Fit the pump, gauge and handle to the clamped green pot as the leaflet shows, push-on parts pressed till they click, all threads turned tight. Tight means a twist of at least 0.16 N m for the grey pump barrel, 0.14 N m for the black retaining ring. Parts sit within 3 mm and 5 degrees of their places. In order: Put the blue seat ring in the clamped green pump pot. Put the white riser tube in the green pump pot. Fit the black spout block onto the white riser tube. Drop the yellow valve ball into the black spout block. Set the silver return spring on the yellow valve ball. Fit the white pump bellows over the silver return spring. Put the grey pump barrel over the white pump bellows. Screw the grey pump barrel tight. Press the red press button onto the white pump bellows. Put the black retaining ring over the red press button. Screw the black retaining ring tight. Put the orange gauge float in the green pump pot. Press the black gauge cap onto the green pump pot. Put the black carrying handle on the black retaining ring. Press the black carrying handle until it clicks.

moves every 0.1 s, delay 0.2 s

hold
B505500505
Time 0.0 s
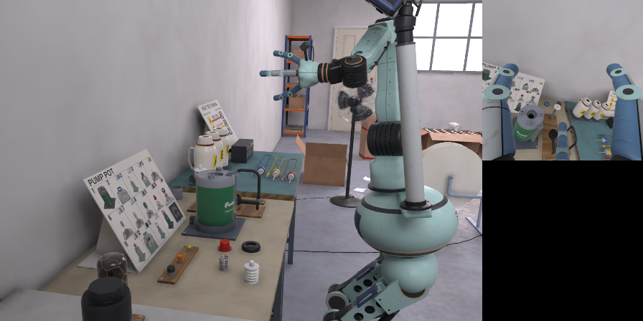C513 R528507577409507540541507591142t500418647i571541647m429541647e633468616

B515501516
B524502525
B524502524
B513500513
hold
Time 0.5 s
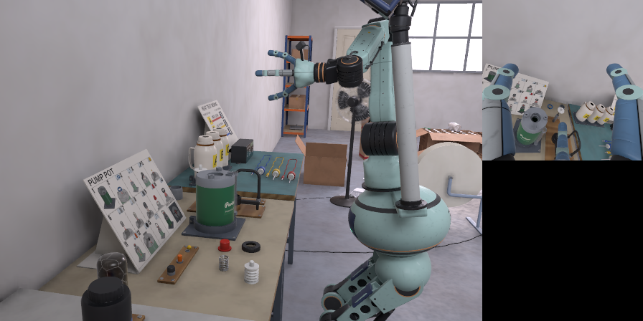C513 R520507573407508535535507593142t500418647i571541647m429541647e623468618

B499500500
B500501502
B503500503
B505500504
B505500505
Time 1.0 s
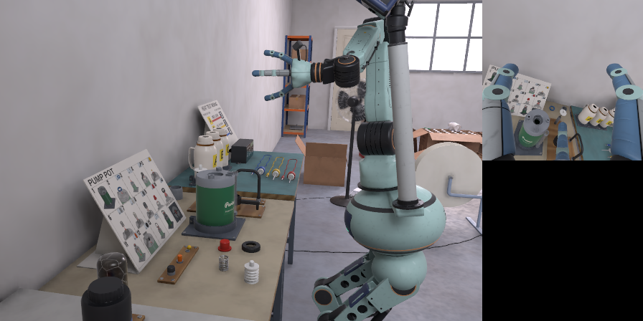C513 R520507572406507534534507594142t500418647i571541647m429541647e622468619

B506500506
B507500507
B507501508
B508501509
B509501509
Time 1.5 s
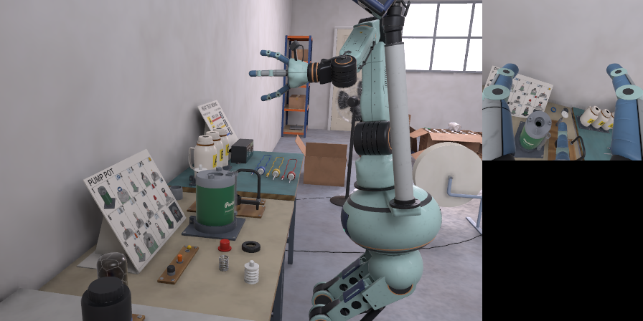C513 R517507571405508531532507595142t500418647i571541647m429541647e618468620

B509500509
B509500510
B510500511
B510501511
B510501511
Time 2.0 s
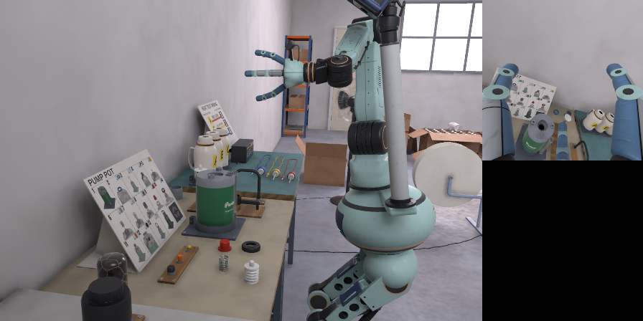C513 R514507568404507528528507596142t500418647i571541647m429541647e612468620

B511501511
B511500511
B511500511
B511501511
B510501511
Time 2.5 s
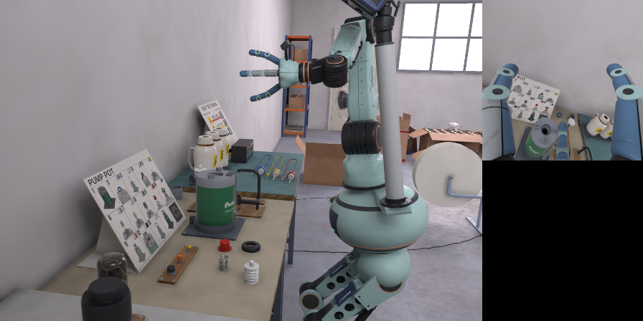C513 R509507564403507524524507597142t500418647i571541647m429541647e605468621

B510501511
B510500511
B510500510
B509500509
B508501509
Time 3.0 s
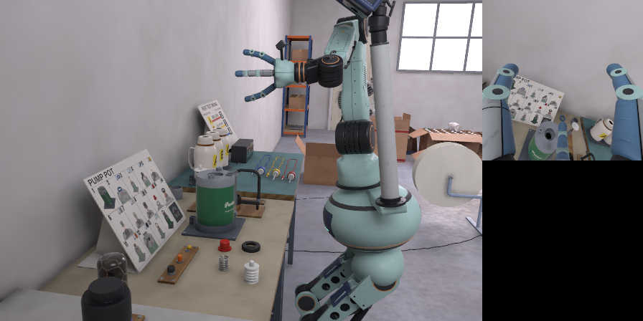C513 R505507561402507520520507598142t500418647i571541647m429541647e599468622

B508501508
B507500507
B506500507
B505500506
B505500505
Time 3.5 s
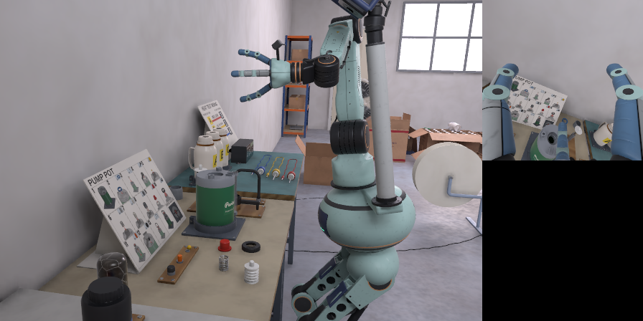C513 R502507558402508517517507598142t500418647i571541647m429541647e594468622

B504500504
B503501503
B502500502
hold
hold
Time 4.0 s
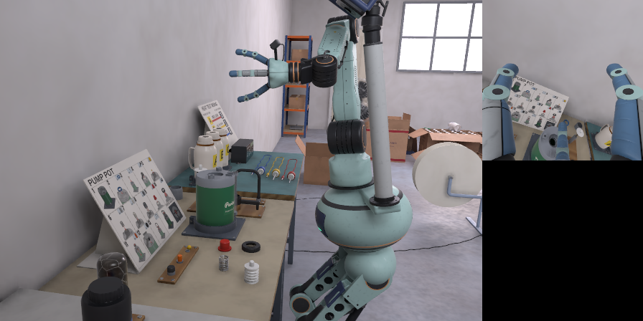C513 R501507557401507515516507598142t500418647i571541647m429541647e592468622

hold
hold
hold
hold
hold
hold
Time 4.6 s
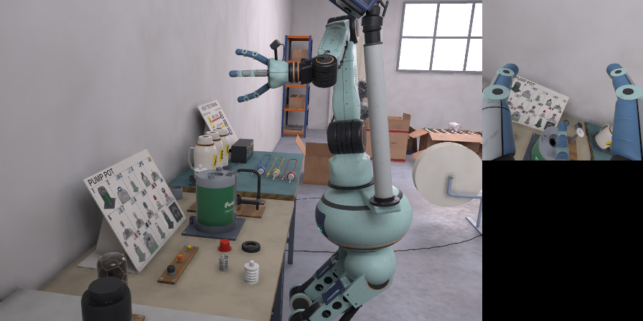C513 R501507557401507515516507598142t500418647i571541647m429541647e592468622

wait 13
R494502505499503498500t500504500i496498500m504498500
R488505512497508497500t500512500i490494500m510494500
R481508519495512495500i490494500m510494500
R475510524493515493500t500509499i491495499m509495499
R472511528492518493500t500506500i491495500m509495500
R470512529490519493500t500506500i490495500m510495500
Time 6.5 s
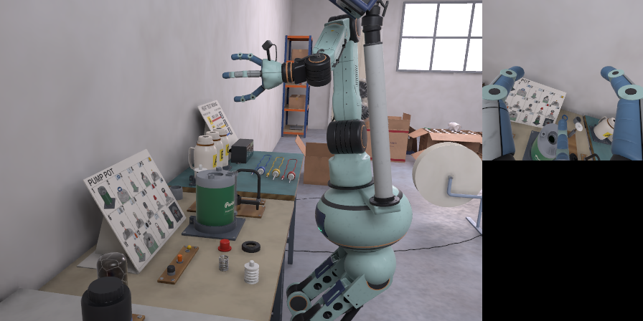C513 R495510564405514528530512595124t500430647i560535647m440535647e592467616

R468513531489519493500t500506500i490494500m510494500
R467514532488519494500t500507500i490494500m510494500
R466514533486519496500t500507500i490494500m510494500
R465514534485519497500t500508500i490494500m510494500
R464514536484519498500t500508500i496498500m504498500
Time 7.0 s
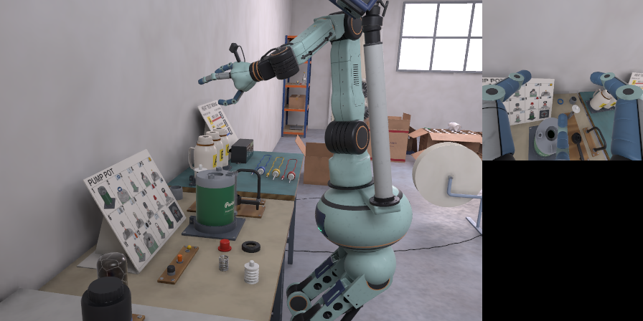C513 R478518582422533554562524575095t500440647i546527647m454527647e585466603

R464514537483518499500t500509500i496497500m504497500
R464515537483517501500t500509500i497498500m503498500
R464514536484516503500t500500499i498499500m502499500
R465514537484516504500t500510498i484491496m516491496
R464515538483515505500t500505500i499500500m501500500
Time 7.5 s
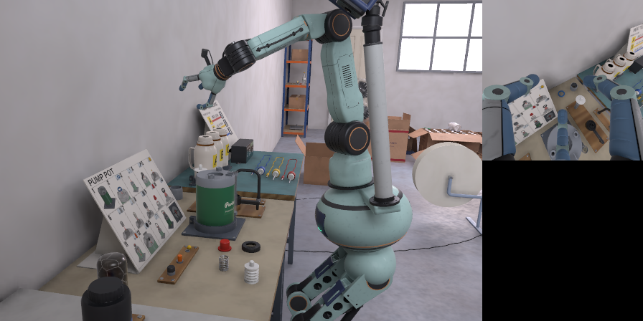C513 R460526603443552563582542539074t500453647i538522647m462522647e571469595

R464515537483514506500t500514498i486492496m514492496
R464516537483514507500t500499501i507504501m493504501
R466519536484514508500t500497501
R467523535484514508500i509505502m491505502
R470529532483513507500
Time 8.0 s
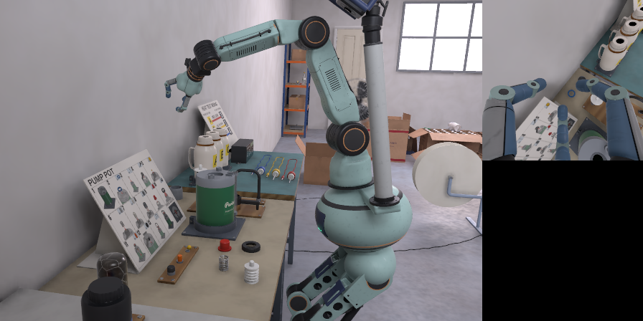C513 R442535623454566559582557500057t500461646i530518645m470518645e553476596

R474535528483513506500
R478541523483513504500
R483546517483513502500
R488549512484513500500
R492550508485513499500
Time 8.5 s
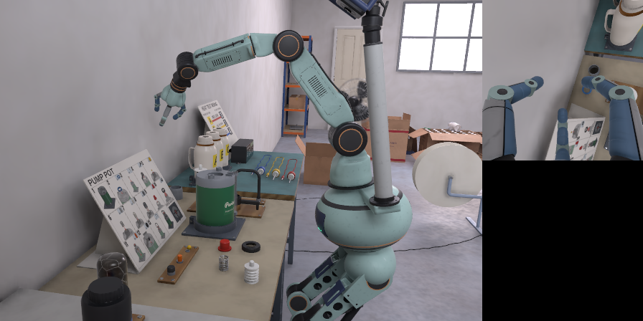C513 R428554639461579547570559460068t500458647i536521647m464521647e536487603

R496552504486512497500
R498551501487512496500
R499552501487513494500
R499552501487513493500
R499552501487513493500
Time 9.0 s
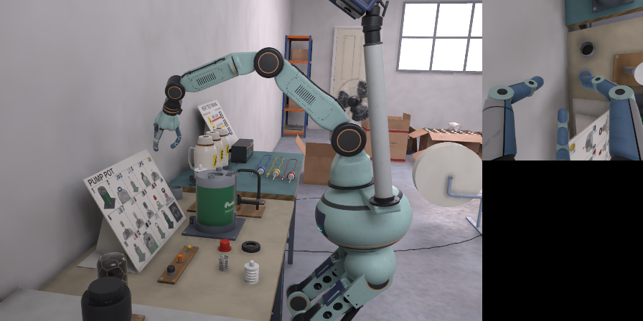C513 R426583641475591532558541430068t500458647i536521647m464521647e522502609

R499553502487514493500
R499552502487514493500
R499552501487513493500
R500550501487512493500
R500545501489509495500
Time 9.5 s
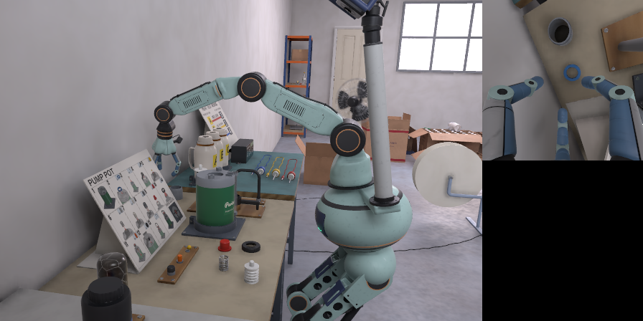C513 R426612642493599513541514410068t500458647i536521647m464521647e510526616

R500535501494505498500
R500524500
R499512500
R500504500500500500500
R500500500
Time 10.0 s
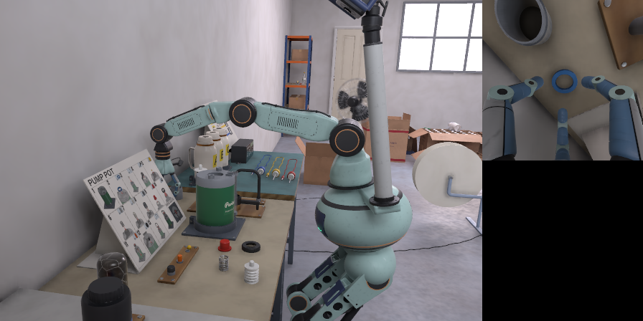C513 R426631641500600500531500405068t500458647i536521647m464521647e506543620

hold
hold
R500501500
R500503499
R501504498499500500500
R501504497
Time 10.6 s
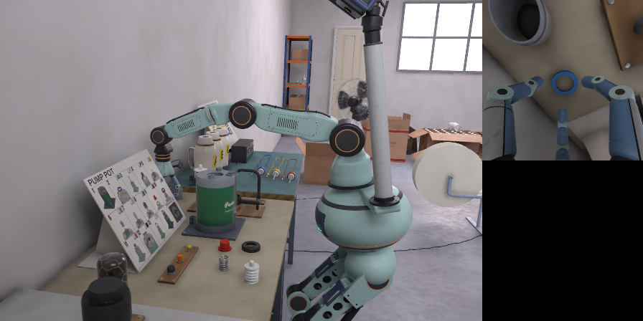C513 R426632641500600500531500405068t500458647i536521647m464521647e506543620

R501504498
R501505499
R500506499
R500506500
R500505500
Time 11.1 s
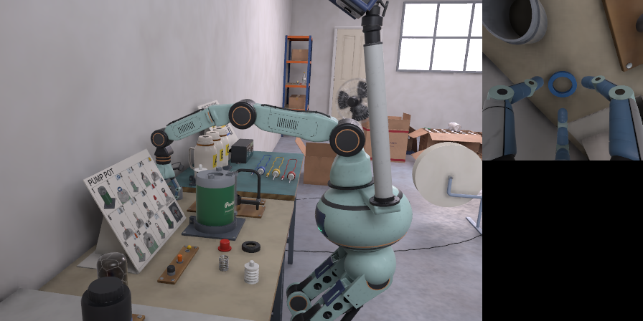C513 R426634640500600499531499405068t500458647i536521647m464521647e506544620

R500505500
R500505500
R500506500
R500505500
R500505500
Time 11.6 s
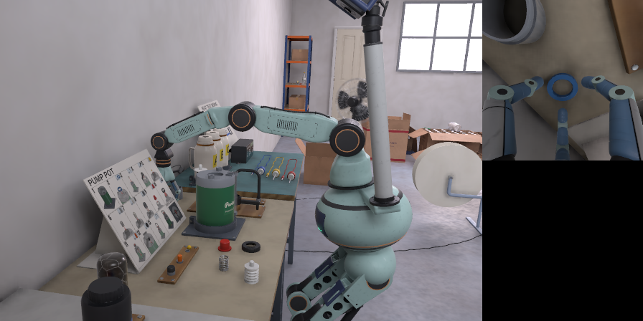C513 R426637640500600499531499405068t500458647i536521647m464521647e506546620

R500505500
R500505500
R500505500
R500500500
hold
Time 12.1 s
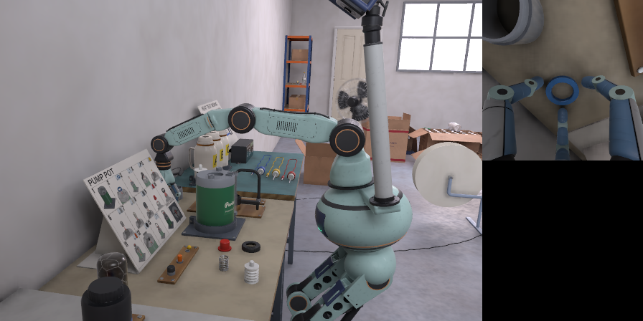C513 R426640640500600499531499405069t500458647i537521646m464521647e506547620

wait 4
R500501500
R500502500t500505500i496498500m504498500
hold
Rt500505500i496498500m504498500
Rt500505500i496498500m505497500
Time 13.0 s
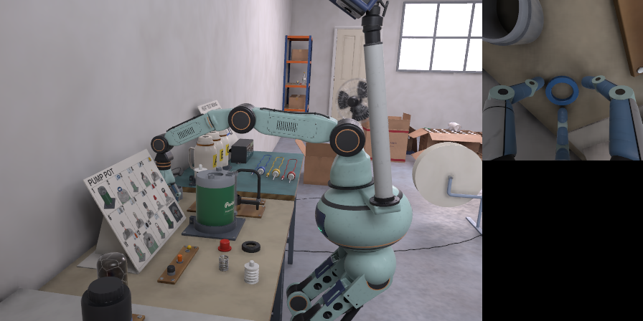C513 R427639640500600499531499405064t500461647i536521647m466520647e506547620

Rt500505500i496498500
Rt500505500i496498500m505497500
Rt500505500i496498500m504497500
Rt500505500i496498500m505497500
Rt500501500i499500500m501500500
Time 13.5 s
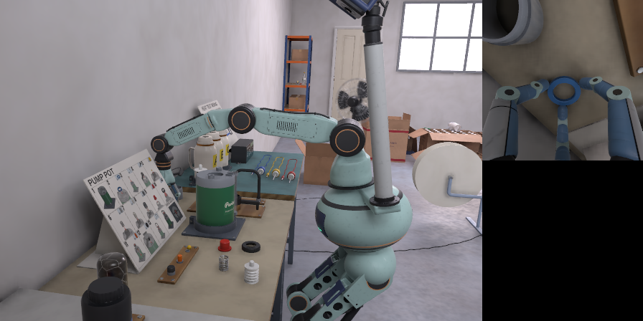C513 R427639640500600499531499405052t500468647i532519647m471516647e506547620

Rt500504499i495497499m505497499
Rm505497498
Rt500505499i494496499m506496498
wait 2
R500492500
R500481500500501501500
R500468500501504505500
R501461500503507509500
R501461499504509514500
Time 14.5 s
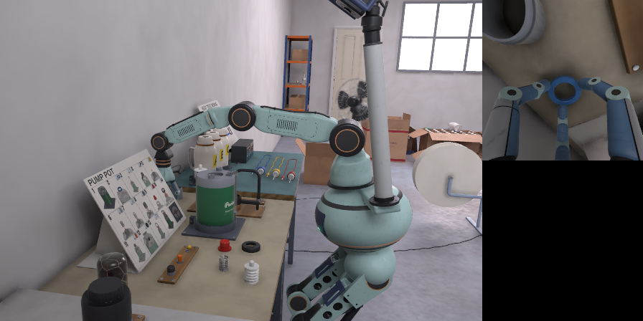C513 R426634640498600500529500404050t500469647i532518647m472516647e507538620

R502467499503509517500
R502468499503509519500
R502468499503509519500
R502466499501510520500
R503462499499511519500
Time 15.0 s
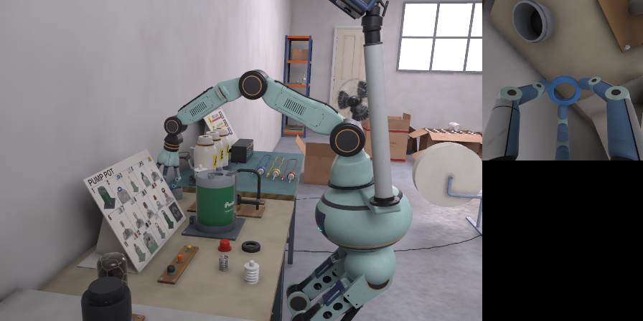C513 R426615640470595509511513401050t500469647i532518647m472516647e519509615

R506457497496512515500
R509453492493514510500
R516456486490515506500
R523462480488515503500
R530473475488514502500
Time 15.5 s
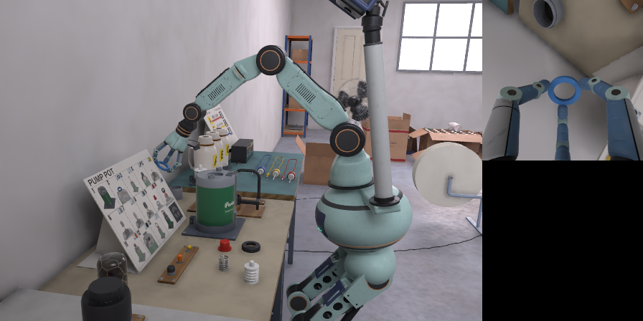C513 R429591638448584515483507402050t500469647i532518647m472516647e535489610

R535482470489512502500
R538490468490510501500
R539497467490508500500
R539500467490508497500
R539501466490507493500
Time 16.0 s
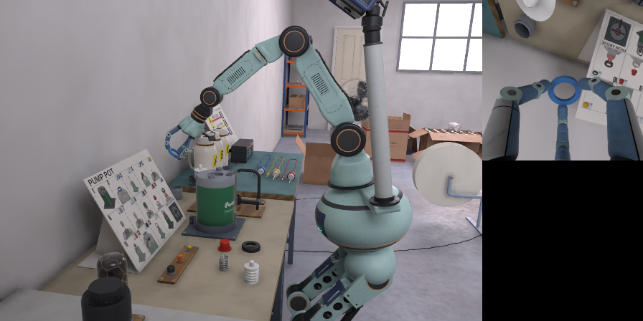C513 R447580622446583510461486409050t500469647i532518647m472516647e552476603

R535500469491506487500
R531500472493506482500
R527500475494505480500
R524500477496505479500
R523501479498505479500
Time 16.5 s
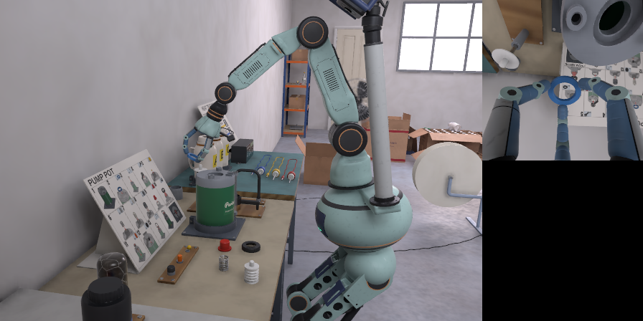C513 R466580604464593503446481418050t500469647i532518647m472516647e560472600

R524502478498505479500
R523506478499504483500
R520512480500503488500
R512517488500502493500
R505518496
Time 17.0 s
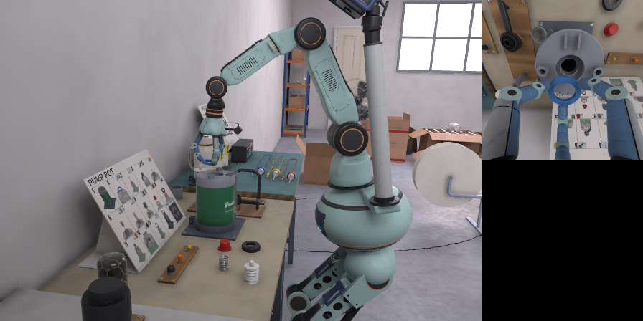C513 R479582592496600500435498424050t500469647i532518647m472516647e556474597

R501512499499500499500
hold
hold
hold
hold
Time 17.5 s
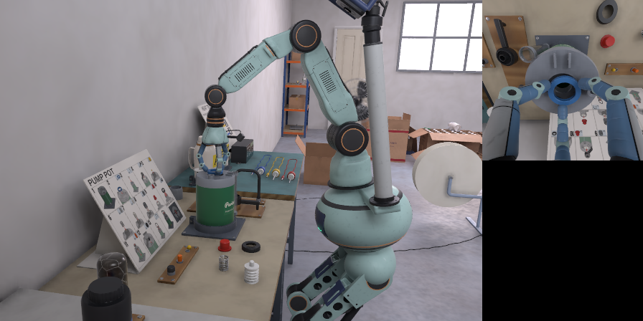C513 R482588590500600499434500425050t500469647i532518647m472516647e553476597

R500501501
R500502502
R500503502
R500504502
R500504501
R500504500
R500500500
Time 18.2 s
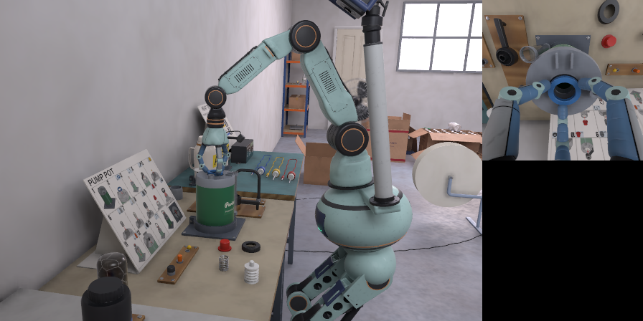C513 R482589591501600499434500425050t500469647i532518647m472516647e552476597

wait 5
Rt500505498m505497499
Rt500502499i497499499m502499499
Rt500499500i501500500m499500500
Rt500497500i502501500m498501500
Rt500496500i504502500m496502500
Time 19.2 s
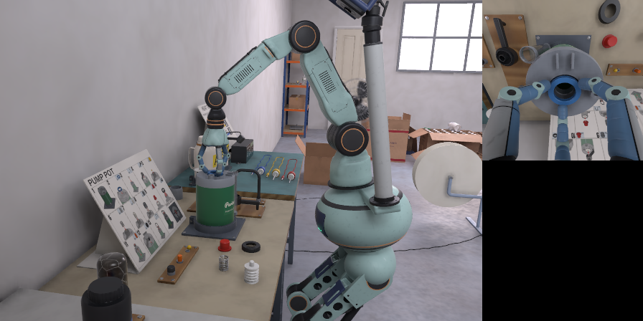C513 R482589591500600499434500425051t500469647i532519647m472516647e552476597

Rt500492500i505503500m495503500
Rt500494500i502501500
Rt500497500i498499500
hold
hold
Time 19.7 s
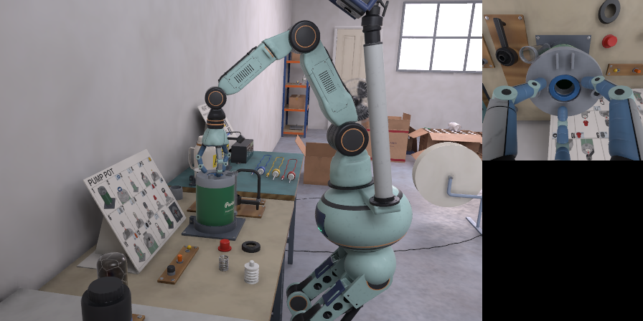C513 R482589591500600499434500425063t500461647i536521647m467519647e552476597

hold
hold
R500491500
R499482502500500501500t500507500i495497500m505497500
R497481509500502504500t500513500i489494500m511494500
R494486518500503507500t500513500i489494500m511494500
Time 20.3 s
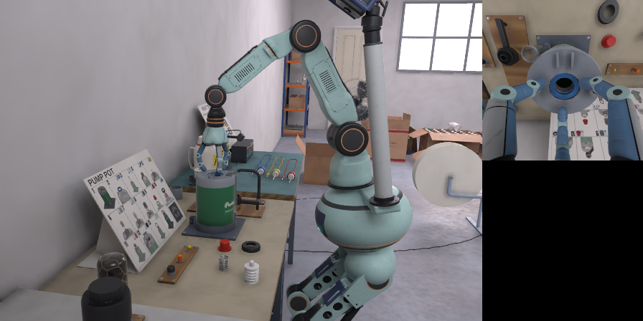C513 R482585591500600499434499425059t500463647i533519647m467519647e554475597

R491493524500504512500t500512500i489494500m511494500
R490499527500505516500t500506500i495497500m505497500
R490502530501506518500t500504500i495497500m505497500
R489503532502506518500t500508497i490494496m510494496
R486503537503506513500t500501500i498499500m502499500
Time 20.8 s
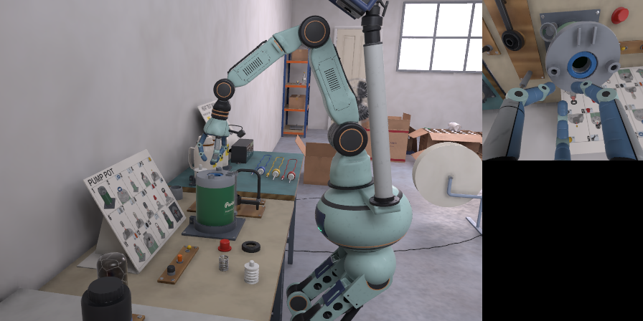C513 R477582604476597501429484431029t500479647i520512647m480512647e563471600

R483503542503507506500t500499500
R482503542501507496500
R483503539499506487500
R485503534498505483500i501500500
R486503530497504482500
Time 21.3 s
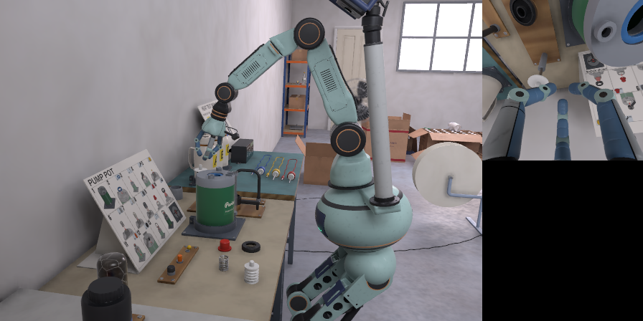C513 R469584626474596506422483439025t500480646i517510647m483510647e555475605

R487506527496503484500
R489510523496503488500
R493514515498503493500
R497516507
R500511502
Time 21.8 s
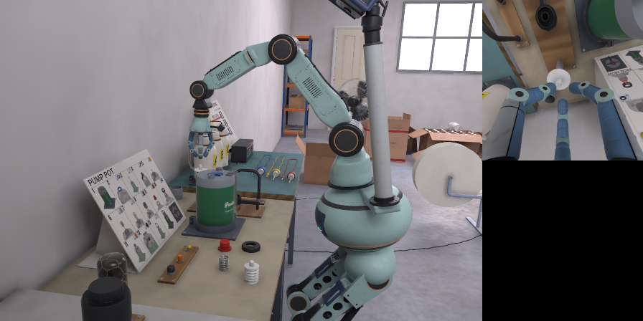C513 R464588639500600499417500445025t500480646i518510647m482510647e538487614

hold
R500500500500500500500
hold
hold
hold
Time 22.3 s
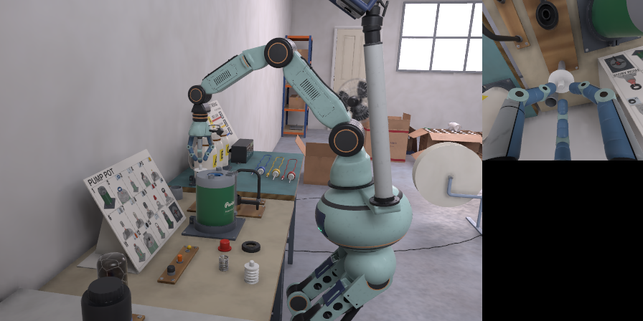C513 R464591640500600500416500445025t500480646i518510647m482510647e537488614

R500509501
R500517502
R500518501
R501514500
R501508500
hold
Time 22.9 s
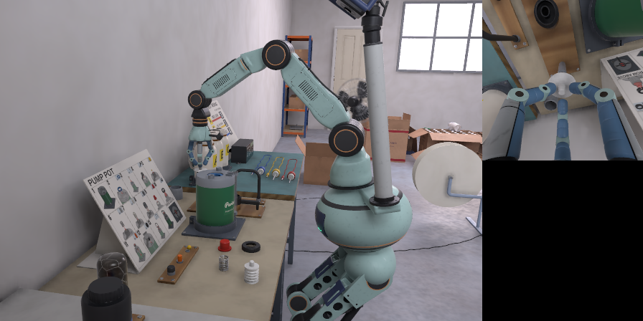C513 R464597640500600500416500445025t500480646i518510647m482510647e534490615

hold
Rt500505500i495497500m505497500
hold
Rt500505500i495497500m505497500
Rt500505500i495497500m505497500
Rt500505500i495497500m505497500
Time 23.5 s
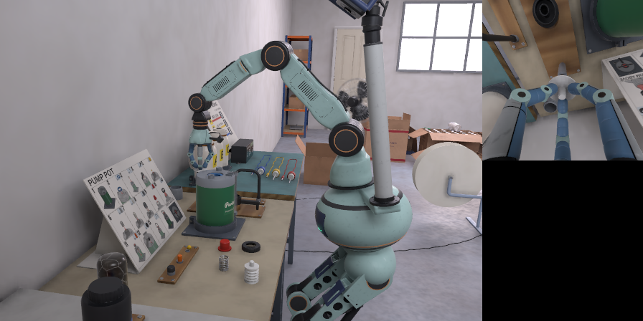C513 R464598640500600500416500445016t500484647i514508647m486508647e534491615

Rt500505500i495497500m505497500
Rt500503498i495497497m505497497
Rt500509494i487493491m513492491
Rt500515491i481489486m520488486
Rt500516491i480489486m520488486
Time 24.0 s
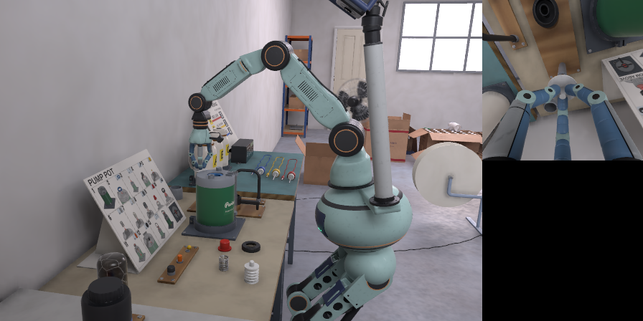C513 R464598640500600500416500445009t500487646i510506647m489506647e534491615

Rm520489486
Rt500515492
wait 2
R500490500
R500479500
R500468500
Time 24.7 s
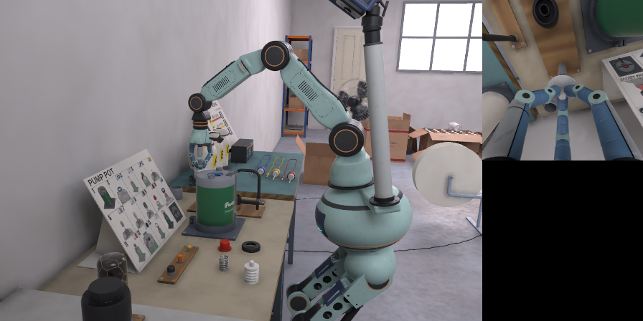C513 R464597640500600500416500445007t500488646i510505646m491506646e535490615

R500460500
R500457500
R500456499
R502458496i482490488m518488487
R504459490500499500500
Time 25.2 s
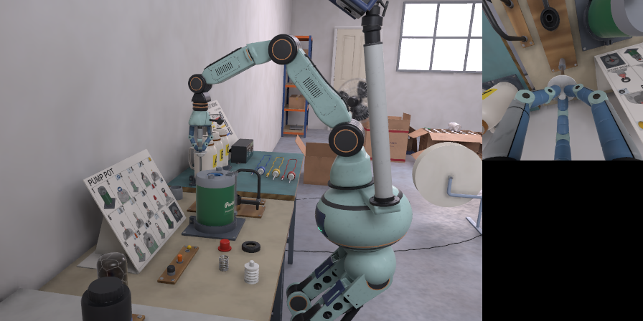C513 R464576640500600500416500445007t500488646i510505646m491506646e541484613

R509465477500497500500
R514471465500496499500
R517475458500495499500
R517476457500494500500
R517476457500494499500
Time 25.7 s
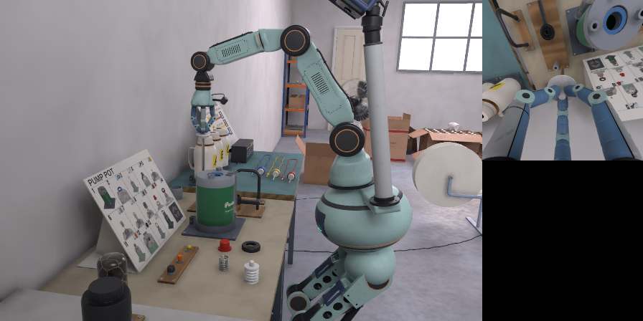C513 R469558626500600500420500440007t500488646i510505646m490506646e552477606

R517476458499494499500
R517476457499493500500
R517476458499493500500
R516478459499493499500
R514483464499493499500
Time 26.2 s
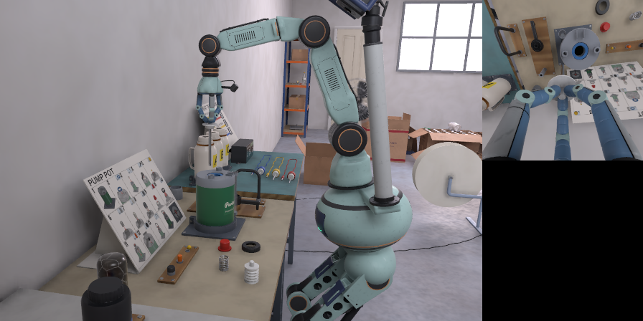C513 R478544602500600500428500431007t500488646i510505646m490506646e564471599

R510497475499495500500
R506512484499497500500
R502524492
R500532498
R500535500500499500500
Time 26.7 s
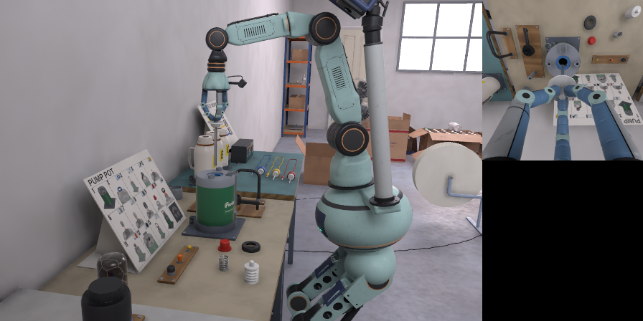C513 R482546589500600500433500425007t500488646i510505646m490506646e568470598

R500534500
R500534500
R500534500
R500535500
R500534500
